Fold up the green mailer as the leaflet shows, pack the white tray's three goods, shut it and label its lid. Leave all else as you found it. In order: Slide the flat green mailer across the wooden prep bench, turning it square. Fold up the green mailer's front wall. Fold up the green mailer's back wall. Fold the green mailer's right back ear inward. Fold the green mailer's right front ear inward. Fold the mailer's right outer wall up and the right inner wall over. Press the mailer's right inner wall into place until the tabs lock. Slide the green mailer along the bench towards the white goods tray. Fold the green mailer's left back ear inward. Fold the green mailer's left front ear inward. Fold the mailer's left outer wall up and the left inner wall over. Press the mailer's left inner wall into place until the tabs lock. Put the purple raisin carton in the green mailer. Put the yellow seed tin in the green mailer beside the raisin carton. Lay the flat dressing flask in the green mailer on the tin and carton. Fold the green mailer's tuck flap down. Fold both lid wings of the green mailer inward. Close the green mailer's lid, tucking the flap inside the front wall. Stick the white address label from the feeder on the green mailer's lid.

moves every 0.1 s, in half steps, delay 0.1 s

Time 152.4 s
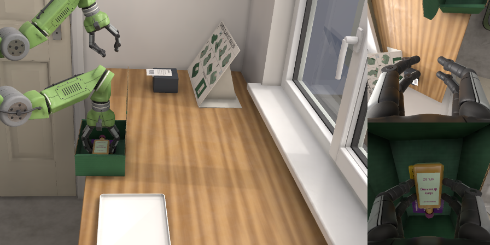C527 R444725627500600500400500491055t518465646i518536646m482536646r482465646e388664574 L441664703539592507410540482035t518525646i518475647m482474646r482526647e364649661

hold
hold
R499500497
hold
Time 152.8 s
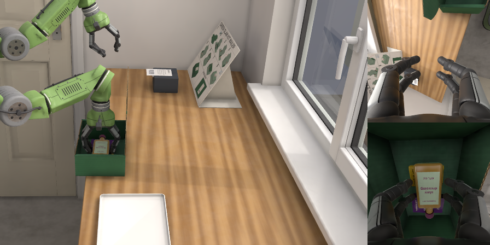C527 R445725627500600500400500491064t518460646i518540646m482540646r482460646e388664574 L441664703539592507410540482035t518525646i518475647m482474646r482526647e364649661

hold
R499496497
R497486497
R496472499
R496442499
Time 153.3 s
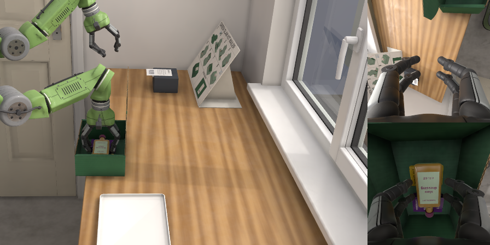C527 R444723627500600500400500491064t518460646i518540646m482540646r482460646e388664574 L441664703539592507410540482035t518525646i518475647m482474646r482526647e364649661

R493416491502500501500e503482499 Le502498501
R495424453510498502500
R499448411516498504500
R502460389519498506500
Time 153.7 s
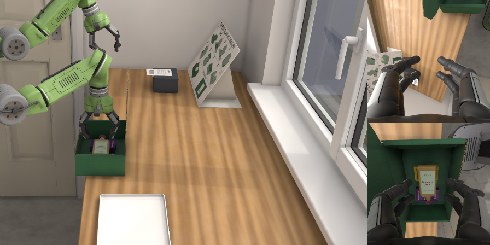C527 R444708618499600507401500490064t518460646i518540646m482540646r482460646e385662567 L441664703539592507410540482035t518525646i518475647m482474646r482526647e364649661

R502460387521496506500
R502462389519496506500
R505464392519498506500
R517466399522496504500
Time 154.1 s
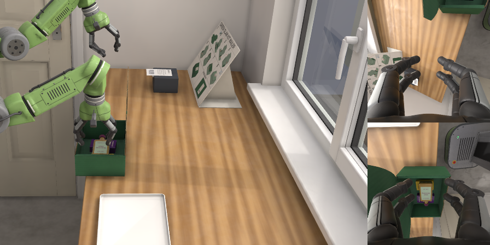C527 R444700598496598521401499488064t518460646i518540646m482540646r482460646e380662557 L441664702540592507410540482035t518525646i518475647m482474646r482526647e364649661

R528470408524496505500
R546476417527496507500
R562482426530496506500
R580488435530496506500
